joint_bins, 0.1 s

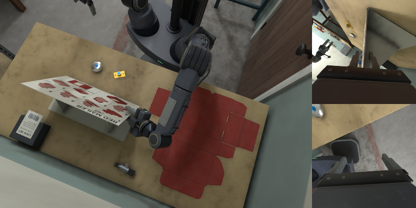R joints 5 -17 -6 115 -22 79 -8, 265 -345 161, 0 0 -100, 0 -100 0, 110. L joints -3 40 -24 74 51 90 93, 537 150 125, -6 -86 -50, 84 23 -49, 29. Torso joints 385. Base. Camera 625 374 1049, -21 -15 -97, -62 78 1

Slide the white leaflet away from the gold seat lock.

128 128 128 128 128 128 128 255 128 128 128 128 128 128 128 50 128 128 128 128
